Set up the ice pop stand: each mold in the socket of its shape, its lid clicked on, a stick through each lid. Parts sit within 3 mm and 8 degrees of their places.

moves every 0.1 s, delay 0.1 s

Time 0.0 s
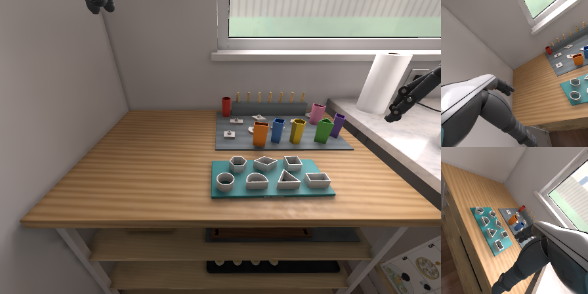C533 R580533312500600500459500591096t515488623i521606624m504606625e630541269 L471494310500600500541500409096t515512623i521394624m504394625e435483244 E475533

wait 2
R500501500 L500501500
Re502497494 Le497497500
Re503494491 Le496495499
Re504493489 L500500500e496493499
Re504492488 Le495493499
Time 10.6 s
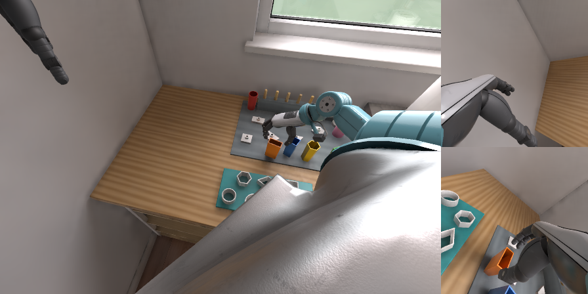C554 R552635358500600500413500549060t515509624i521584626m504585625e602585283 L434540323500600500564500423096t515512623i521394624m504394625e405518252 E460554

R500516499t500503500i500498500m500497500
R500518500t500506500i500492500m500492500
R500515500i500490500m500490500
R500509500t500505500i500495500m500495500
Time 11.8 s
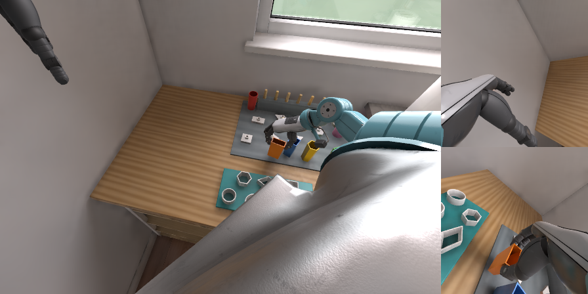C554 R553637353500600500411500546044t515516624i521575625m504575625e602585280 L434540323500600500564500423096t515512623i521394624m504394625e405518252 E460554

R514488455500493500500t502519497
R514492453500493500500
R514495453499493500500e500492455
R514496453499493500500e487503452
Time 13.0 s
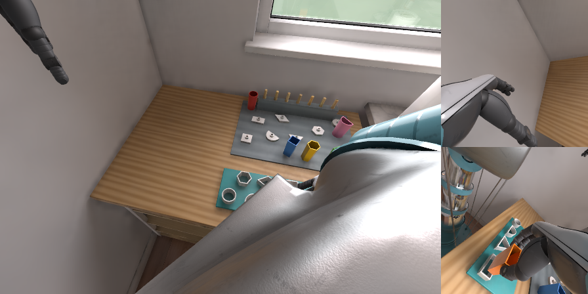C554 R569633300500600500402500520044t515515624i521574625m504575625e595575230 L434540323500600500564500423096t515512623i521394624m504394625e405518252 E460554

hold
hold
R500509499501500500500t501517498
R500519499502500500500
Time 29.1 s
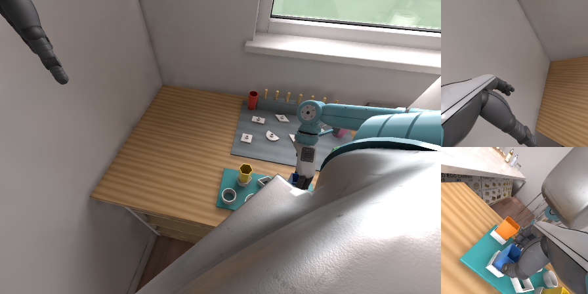C554 R564642321501600498478498402040t515520624i521575625m504575625e609563303 L434540323500600500564500423096t515512623i521394624m504394625e405518252 E460554

R500499500t500498500i500501500m500501500
R501488500500504500500t500498500i500502500m500502500
R502473501500508499500i500501500
R507464504500513499500t500498500i500501500
R514462508500518500500
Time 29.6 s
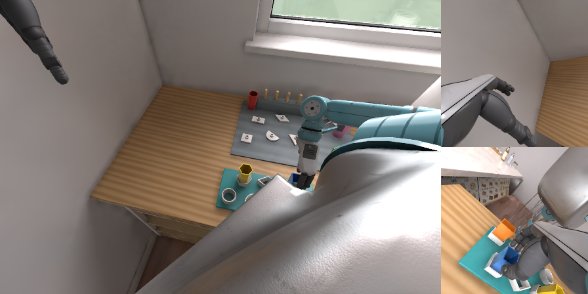C554 R565636321501600498473498404044t515518624i521577625m504577625e611561301 L434540323500600500564500423096t515512623i521394624m504394625e405518252 E460554

R522475513500523500500
R527492517500526499500
R530502520500528499500
R531504520500528500500e498515483
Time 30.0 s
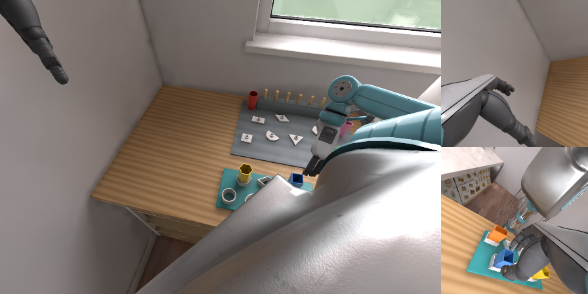C554 R571626325501600498448499414045t515517624i521577625m504577625e614562290 L434540323500600500564500423096t515512623i521394624m504394625e405518252 E460554

R530505519501528500500e497516485
R530505518501527499500e498510489
R530505519501527499500
R530505519501528499500
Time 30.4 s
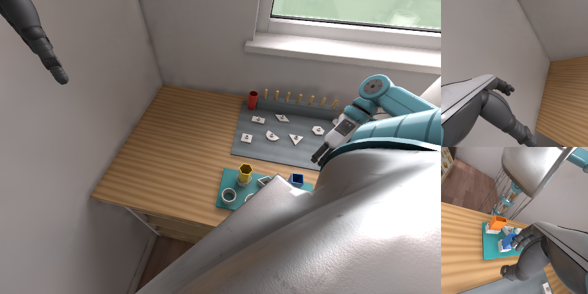C554 R584628333500600498418499443045t515516624i521577625m504577625e613567284 L434540323500600500564500423096t515512623i521394624m504394625e405518252 E460554

R530505519501528499500
R530504519501527499500
R530504519501527499500
R529505518501527499500
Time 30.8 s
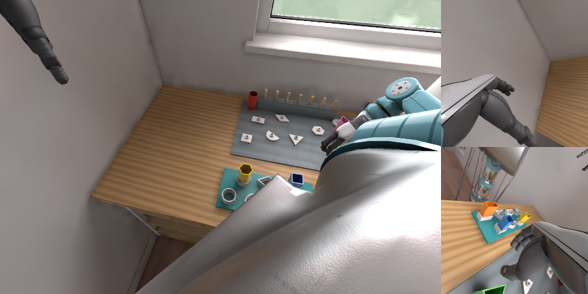C554 R599630342500600499401499485045t515516624i521577625m504577625e613569283 L434540323500600500564500423096t515512623i521394624m504394625e405518252 E460554

R524509515501522499500
R517514511501516500500
R510511506501509500500
R504505502
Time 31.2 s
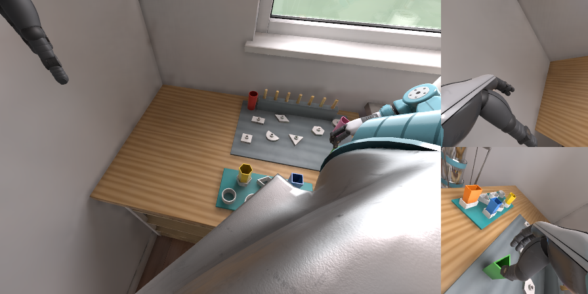C554 R609634349499600500402500518045t515516624i521577625m504577625e611572284 L434540323500600500564500423096t515512623i521394624m504394625e405518252 E460554

R500501500500501499500
hold
R500500500
hold
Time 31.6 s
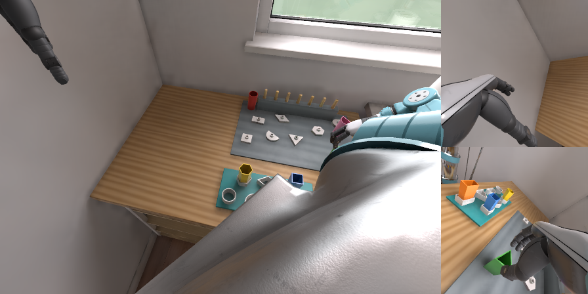C554 R610635349500600500402500522045t515516624i521577625m504577625e611572284 L434540323500600500564500423096t515512623i521394624m504394625e405518252 E460554

R500506500
R499514500t501502500i500498500m500499500
R499518501t501505500i500495500m500493500
R500517501m500490500
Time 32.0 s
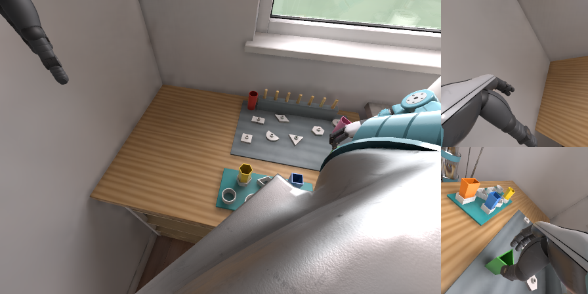C554 R610638349500600500402500522045t515517624i521577625m504577625e610573285 L434540323500600500564500423096t515512623i521394624m504394625e405518252 E460554

R500511500t500504500i500495500m500495500
Rt500504500i500495500m500496500
Ri500495500
Rt500504500
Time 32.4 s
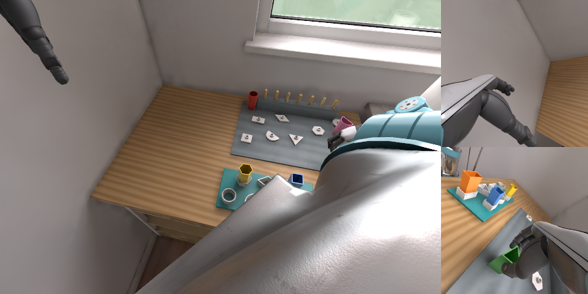C554 R610643349500600500402500522033t515522624i521571625m504569625e609575286 L434540323500600500564500423096t515512623i521394624m504394625e405518252 E460554

R500499500t500504499
R498487498500498500500t501511498i499494499m501497499e506492494
R494471495500497500500t501517496i499490497m501494498
R483463488500495500500i499490497
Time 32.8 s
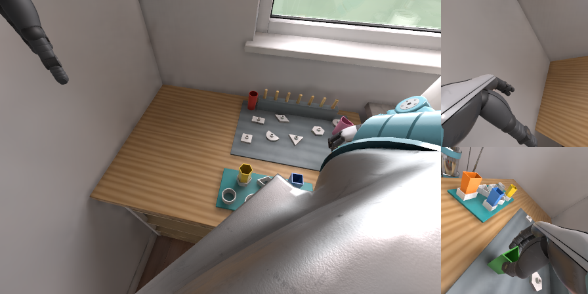C554 R610641349500600500402500521030t515524624i522568626m504568625e610574285 L434540323500600500564500423096t515512623i521394624m504394625e405518252 E460554

R473463479500493500500t501517496i499488497m500491498e504499471
R466468473500492500500m500491497e500505469
R462473471500491501500e496508471
R459479469499491501500t501516496i499492497m501493497e492513474
